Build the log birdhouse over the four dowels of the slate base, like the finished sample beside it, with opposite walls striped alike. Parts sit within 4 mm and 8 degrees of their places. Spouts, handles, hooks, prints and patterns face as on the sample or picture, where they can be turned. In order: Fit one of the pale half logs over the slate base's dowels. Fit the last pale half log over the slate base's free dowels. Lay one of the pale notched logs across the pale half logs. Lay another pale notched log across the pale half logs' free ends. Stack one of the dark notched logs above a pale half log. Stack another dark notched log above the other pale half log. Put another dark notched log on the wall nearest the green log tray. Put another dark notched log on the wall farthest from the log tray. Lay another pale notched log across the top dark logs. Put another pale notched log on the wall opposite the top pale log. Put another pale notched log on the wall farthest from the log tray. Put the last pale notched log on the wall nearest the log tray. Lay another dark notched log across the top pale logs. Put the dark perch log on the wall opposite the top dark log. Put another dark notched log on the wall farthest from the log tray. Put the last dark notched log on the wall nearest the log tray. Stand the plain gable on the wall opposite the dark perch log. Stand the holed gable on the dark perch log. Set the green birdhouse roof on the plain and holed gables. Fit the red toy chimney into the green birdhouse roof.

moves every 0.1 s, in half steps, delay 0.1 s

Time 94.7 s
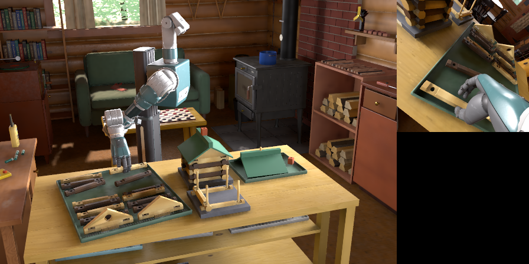C520 R417695681493597522538523410027t515526624i524568626m507568625r490540566l479539560e393679763

R514500475
R515502477
R514500475
R512500477
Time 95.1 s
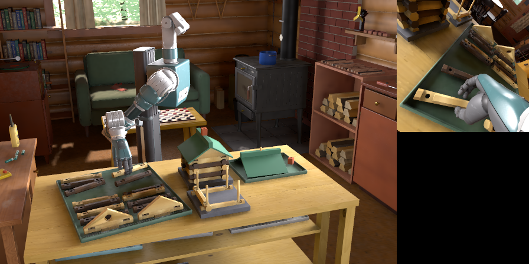C520 R419695676493597522538523410027t515526624i524568626m507568625r490540566l479539560e393680757

R511500479
R508502488
R506500494
hold
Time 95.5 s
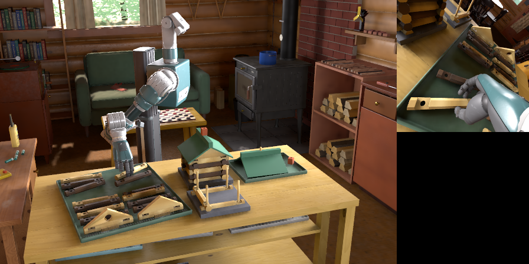C520 R421695672493597522538523410027t515526624i524568626m507568625r490540566l479539560e393680753

R503502502
hold
hold
hold
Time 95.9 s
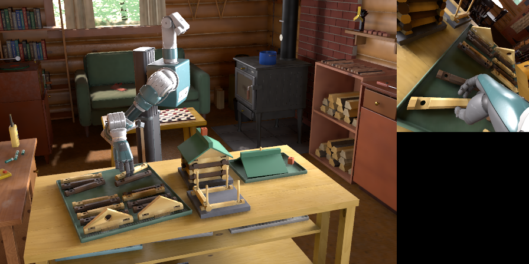C520 R421695672493597522538522410027t515526624i524568626m507568625r490540566l479539560e393680753

R502486504498498499500
R506472506497492498500
R508470510492484497500
R509476515489476495500
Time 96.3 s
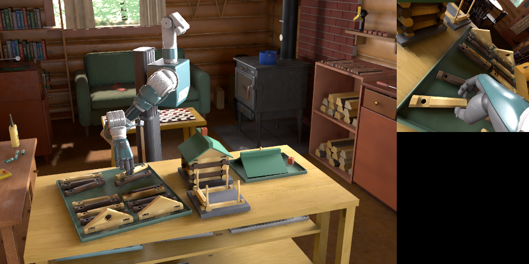C520 R421692672494598520540521411027t515526624i524568626m507568625r490540566l479539560e393679753

R511486519488470492500
R511492519487468491500
R511496519487468491500
R511498519488468490500
